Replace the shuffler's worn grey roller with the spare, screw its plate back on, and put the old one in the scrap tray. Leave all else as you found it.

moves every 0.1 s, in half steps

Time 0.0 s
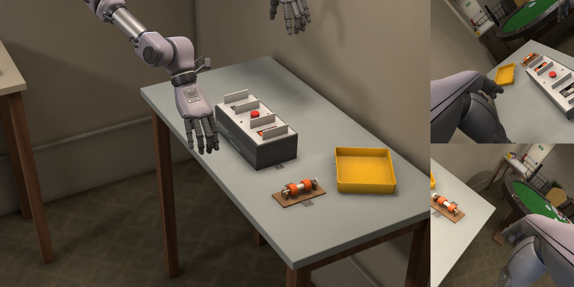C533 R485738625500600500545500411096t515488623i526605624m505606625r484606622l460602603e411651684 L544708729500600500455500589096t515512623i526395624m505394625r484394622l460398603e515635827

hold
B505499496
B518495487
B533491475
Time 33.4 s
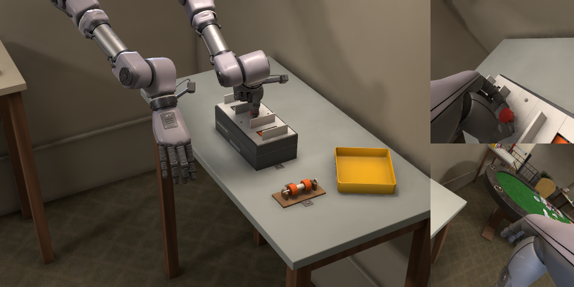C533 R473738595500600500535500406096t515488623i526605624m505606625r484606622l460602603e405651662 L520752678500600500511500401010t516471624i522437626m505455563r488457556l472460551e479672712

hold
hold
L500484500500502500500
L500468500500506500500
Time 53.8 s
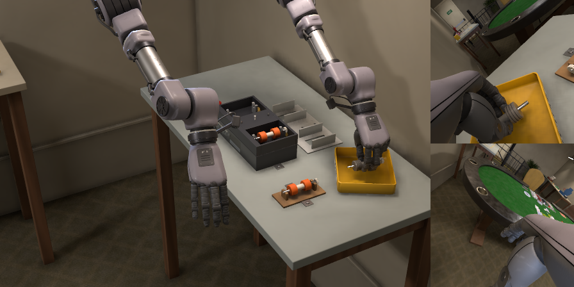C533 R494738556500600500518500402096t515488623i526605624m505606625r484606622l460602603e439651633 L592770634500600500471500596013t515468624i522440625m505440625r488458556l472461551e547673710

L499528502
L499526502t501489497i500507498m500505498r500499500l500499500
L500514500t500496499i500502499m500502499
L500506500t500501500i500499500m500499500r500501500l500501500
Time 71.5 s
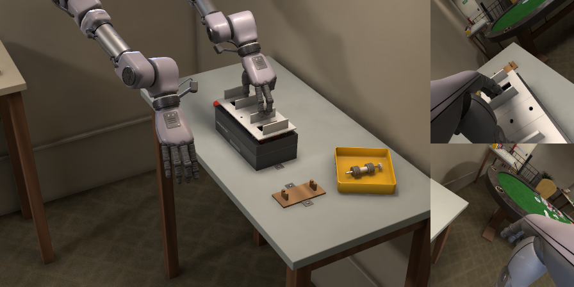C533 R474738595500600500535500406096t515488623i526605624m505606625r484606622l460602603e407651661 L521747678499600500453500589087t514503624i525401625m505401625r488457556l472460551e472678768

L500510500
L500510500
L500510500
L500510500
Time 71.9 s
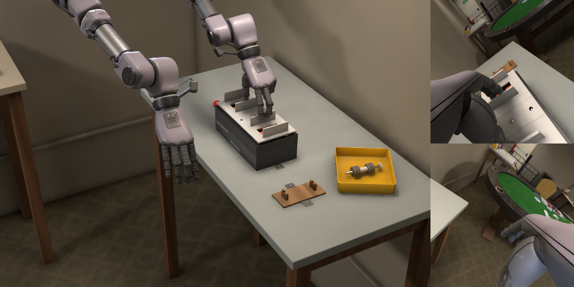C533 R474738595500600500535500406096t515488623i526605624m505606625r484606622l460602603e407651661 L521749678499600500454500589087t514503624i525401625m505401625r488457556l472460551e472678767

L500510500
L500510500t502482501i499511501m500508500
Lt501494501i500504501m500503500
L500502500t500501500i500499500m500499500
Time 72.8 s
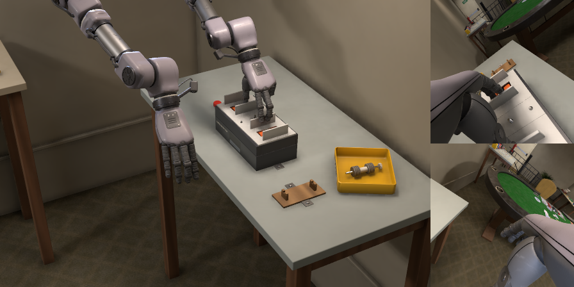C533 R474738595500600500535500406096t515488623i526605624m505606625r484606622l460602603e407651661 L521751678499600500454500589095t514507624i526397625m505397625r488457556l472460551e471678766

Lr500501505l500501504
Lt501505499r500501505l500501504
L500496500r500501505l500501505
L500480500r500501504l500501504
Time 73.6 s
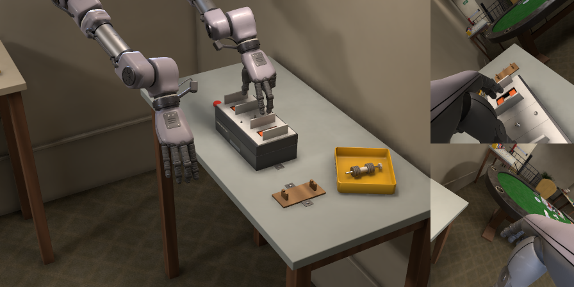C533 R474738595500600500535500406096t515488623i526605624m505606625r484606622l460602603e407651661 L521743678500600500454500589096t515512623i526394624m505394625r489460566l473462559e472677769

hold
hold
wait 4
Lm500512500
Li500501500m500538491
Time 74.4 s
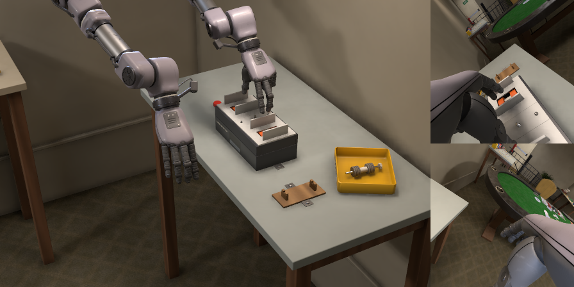C533 R474738595500600500535500406096t515488623i526605624m505606625r484606622l460602603e407651661 L521743678500600500453500589096t515512623i526394624m505402625r489460566l473462559e472677769

Li500501501m500556468
Lm500546454
Lm500523460
hold
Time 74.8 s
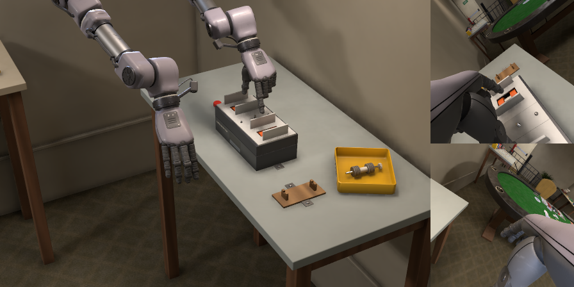C533 R474738595500600500535500406096t515488623i526605624m505606625r484606622l460602603e407651661 L521743678500600500453500589071t515511623i526395625m505456578r489460566l473462559e472677769

hold
hold
hold
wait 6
L491480516500494500500t500492502i500505501
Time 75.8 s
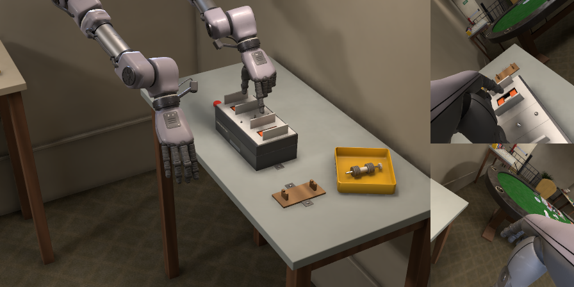C533 R474738595500600500535500406096t515488623i526605624m505606625r484606622l460602603e407651661 L521743678500600500453500589071t515512623i526395625m505457574r489460566l473462559e472677769

L482460538500484500500t500489502i499508501
L467442568500470500500t500487501i499510501
L455436590500458500500t500488500i499510500
L447452606500448500500t500489500i499510500
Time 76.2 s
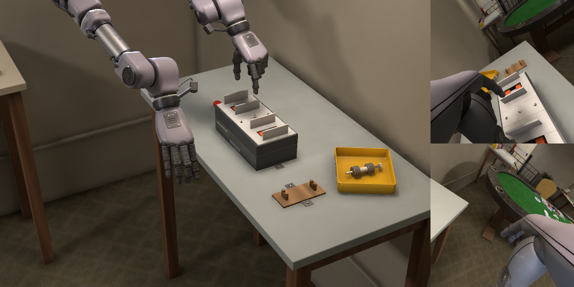C533 R474738595500600500535500406096t515488623i526605624m505606625r484606622l460602603e407651661 L515732690500600499438500578051t515498624i525407626m505457574r489460566l473462559e463673781

L443478615500442500500t500490500i499510500
L442518617502440501500t500489500i499510500
L445554609502438501500t500489500i499511500
L451584594501438498500t500491500i499511500
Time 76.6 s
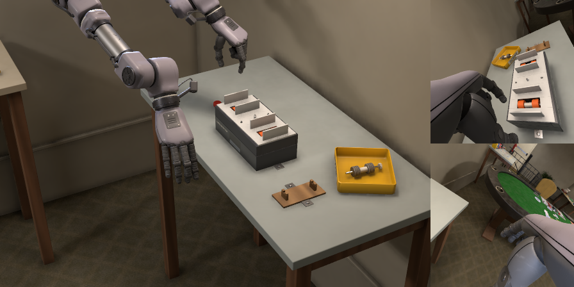C533 R474738595500600500535500406096t515488623i526605624m505606625r484606622l460602603e407651661 L504734713499600500411500546032t515485624i523420626m505457574r489460566l473462559e443664793

L455602585501440498500t500501500i500502500
L463610571500446500500t500493499i499508499m500500498r500499498l500500499
L471606559500454500500t500502500i500503500m500499500r500499500l500501500
L480584542500468500500t500498500r500500501l500500501
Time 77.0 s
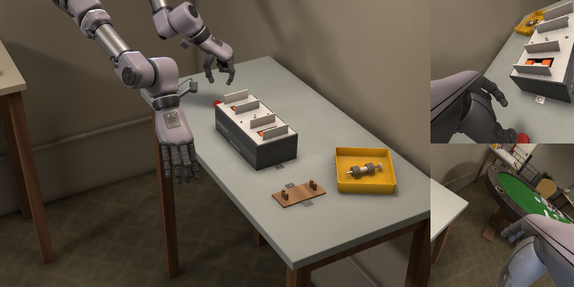C533 R474738595500600500535500406096t515488623i526605624m505606625r484606622l460602603e407651661 L496755728500600500401500510022t515479624i523428625m505457573r489460565l473462559e438663791

L486560529500480500500t500496499i500505499r500500501l500500501
L493530517t501486498i499513497m500500497r500500498l500499498
Lt500501500i500501500m500501500r500501500l500500499
Lt500504501i501495501r500500501
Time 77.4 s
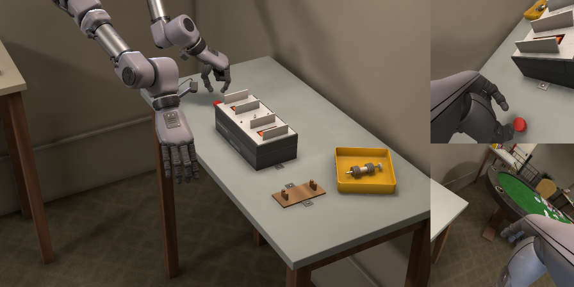C533 R474738595500600500535500406096t515488623i526605624m505606625r484606622l460602603e407651661 L494763733501600500400501502011t516472623i522437624m505456573r489460565l473462558e440665789

Ll500500501
L501504498l500500501
L501520498
L501536498t500497500i500501500
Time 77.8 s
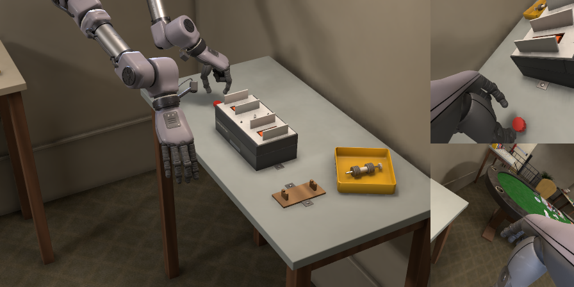C533 R474738595500600500535500406096t515488623i526605624m505606625r484606622l460602603e407651661 L494765732500600500400500502021t515479624i523429625m505457574r489460566l473462559e440666789

L500544500499500502500t500494500i500504500
L501542498
L500538500t500495500i500504500
L501532498t500496500i500504500
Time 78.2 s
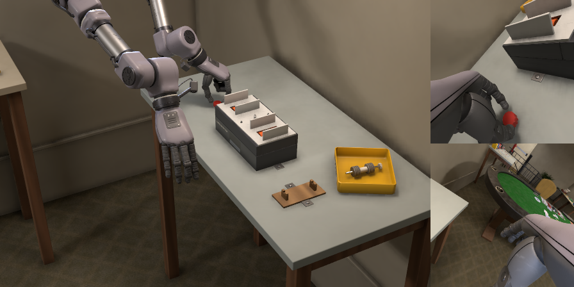C533 R474738595500600500535500406096t515488623i526605624m505606625r484606622l460602603e407651661 L494773732500600500400500502013t515473624i522433625m505457574r489460566l473462560e444669785

L500518500t500496500i500504500
L500506500t500499500i500501500
Lt501494498i500506498m500500499r500500499l500500499
Lt501487496i499512496m500500497r500500497l500500497
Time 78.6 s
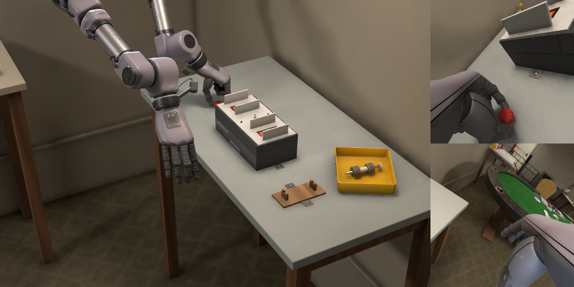C533 R474738595500600500535500406096t515488623i526605624m505606625r484606622l460602603e407651661 L494776732500600500400500502011t515471624i522435625m505457574r489460566l473462559e445670784

Lt502483495i499515495
Li499515495m500500497r500500497
L503488499i499516495m500500497r500500497l500500498
L504464500m500500497r500500497l500500498
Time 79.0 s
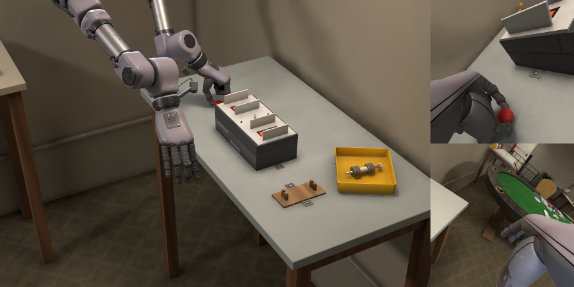C533 R474738595500600500535500406096t515488623i526605624m505606625r484606622l460602603e407651661 L495775732500600500400500502008t514469624i522436625m505457570r489460562l473462556e445669784

L518436499m500500497r500500497l500500498
L538412497m500500497r500500497l500500498
L564402492
L583406488m500500497r500499497l500499498
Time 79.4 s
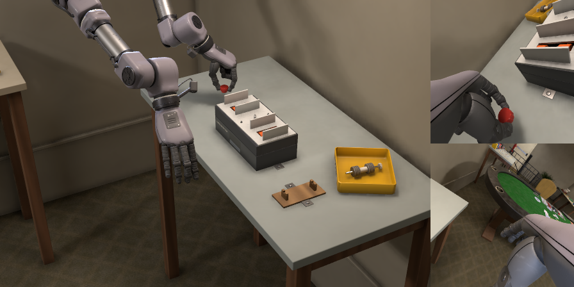C533 R474738595500600500535500406096t515488623i526605624m505606625r484606622l460602603e407651661 L502759731499600500400499501008t514469624i522436625m505457566r489460559l473462554e444665791

L594420477
L601430462
L598438444501488498500t504485495m500499498r500499499l500499499
L589448429501468498500
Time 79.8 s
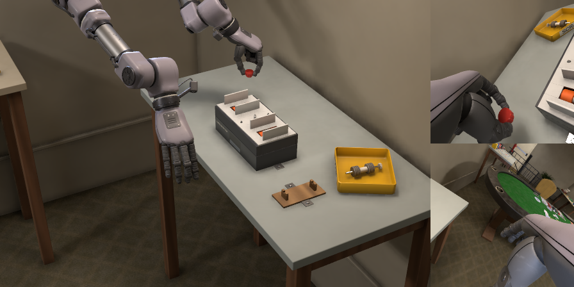C533 R474738595500600500535500406096t515488623i526605624m505606625r484606622l460602603e407651661 L522744724499600500400499499008t514469624i522436625m505456564r488458556l473461552e460667792

L566462417501446498500
L545472408501426498500m500499500r500499500l500499499
L519484410502416501500
L503492412502410501500
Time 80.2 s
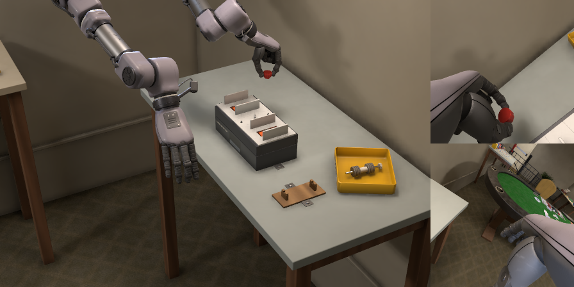C533 R474738595500600500535500406096t515488623i526605624m505606625r484606622l460602603e407651661 L531738707500600499411499455009t514469624i522436625m505455563r488457556l472460551e468678767

L488500415502408501500
L478504414501408498500
L469508420503410499500
L461514418502410501500
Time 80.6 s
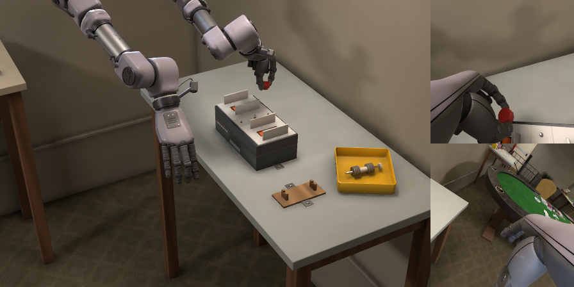C533 R474738595500600500535500406096t515488623i526605624m505606625r484606622l460602603e407651661 L528738690500600499456499410009t514469624i522436625m505455563r488457556l472460551e472679735

L462524430502420501500
L465538444500430500500
L475546466500448500500
L487550484500470500500
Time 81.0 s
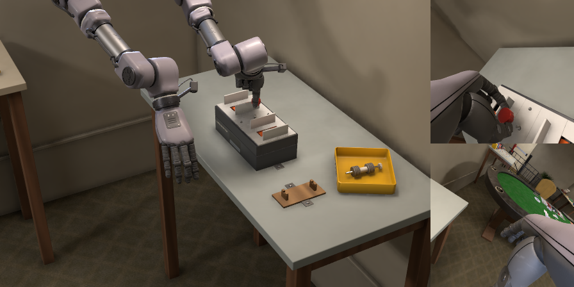C533 R474738595500600500535500406096t515488623i526605624m505606625r484606622l460602603e407651661 L521745679500600500504500400009t514469624i522436625m505455563r488457556l472460551e477674716

L497538497500488500500
L499518502
hold
hold
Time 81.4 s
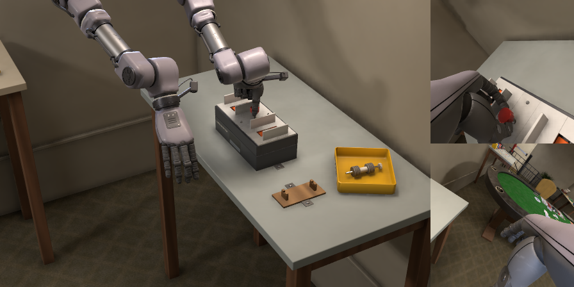C533 R474738595500600500535500406096t515488623i526605624m505606625r484606622l460602603e407651661 L520750678500600500509500400009t514469624i522436625m505455563r488457556l472460551e479672713

hold
L500502500t505485496i499516494
L500506500
L500508500
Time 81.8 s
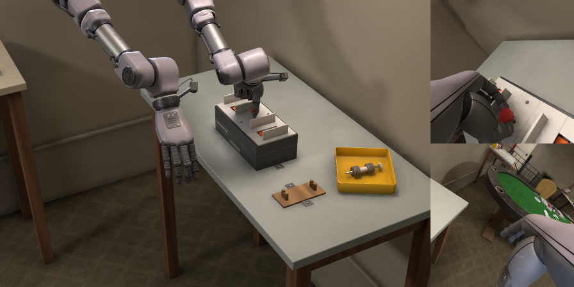C533 R474738595500600500535500406096t515488623i526605624m505606625r484606622l460602603e407651661 L520751678500600500509500400009t516470624i522437625m505455563r488457556l472460551e479672713

L500508500
L500508500
L500510500
L500510500
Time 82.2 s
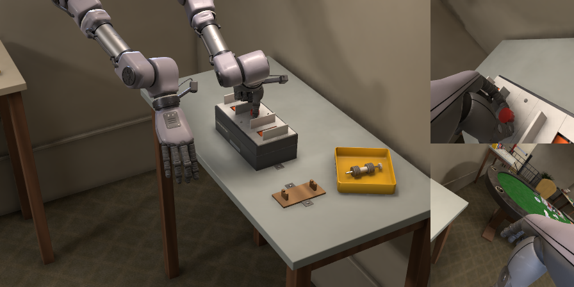C533 R474738595500600500535500406096t515488623i526605624m505606625r484606622l460602603e407651661 L520753678500600500509500400009t516470624i522437625m505455563r488457556l472460551e479672712

L500510500
L500508500t503484495i499515495
L500500500t502483495
hold
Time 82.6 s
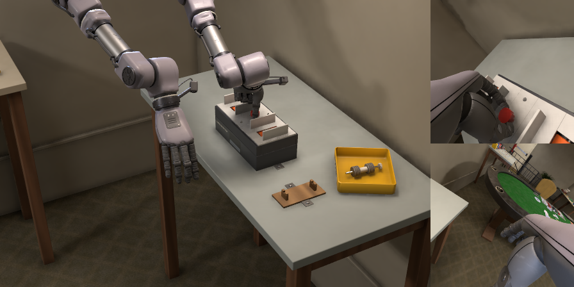C533 R474738595500600500535500406096t515488623i526605624m505606625r484606622l460602603e407651661 L520753678500600500509500400009t516470624i522437625m505455563r488457556l472460551e479671711

hold
hold
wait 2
L501502503499548502500
L501502503499598502500
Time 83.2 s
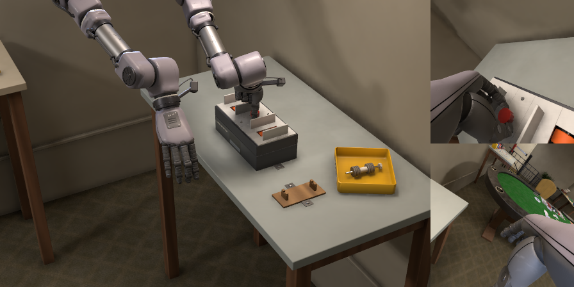C533 R475738595500600500535500406096t515488623i526605624m505606625r484606622l460602603e407651661 L521753678499600500489500401009t515470624i522437625m505455563r488457556l472460551e478672712

L500502504498628499500
L502502505498630499500
L503502503500628500500
L503502503501630498500
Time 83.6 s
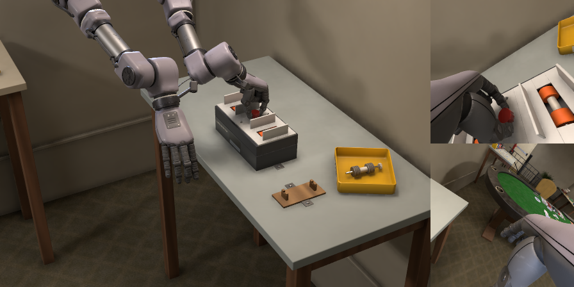C533 R474738595500600500535500406096t515488623i526605624m505606625r484606622l460602603e407651661 L521753679499600501416499446009t515470624i522437625m505455563r488457556l472460551e464679730

L504502502498630499500
L504502502498630499500
L504502502498630499500
L504502500498628499500
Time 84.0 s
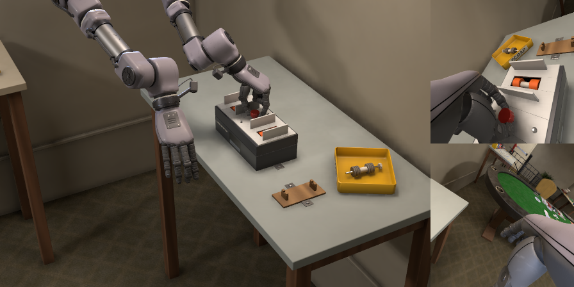C533 R474738595500600500535500406096t515488623i526605624m505606625r484606622l460602603e407651661 L522754679500600501405499532009t515470624i522437625m505455563r488457556l472460551e460680752

L504502500497618501500
L503500499497606501500
L503500499497598501500
L503502499497598501500
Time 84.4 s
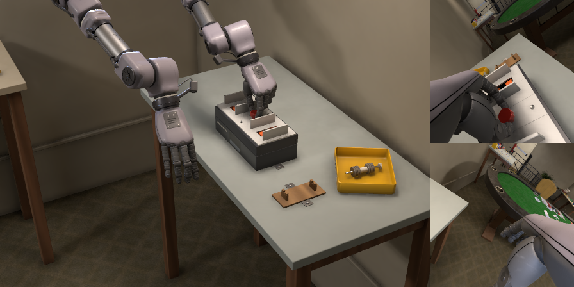C533 R474738595500600500535500406096t515488623i526605624m505606625r484606622l460602603e407651661 L522754678500600501452499588009t516470624i522437625m505455563r488457556l472460551e470679764

L502502496499598502500
L502502496500604500500
L501502498499606502500
L499502497501614503500
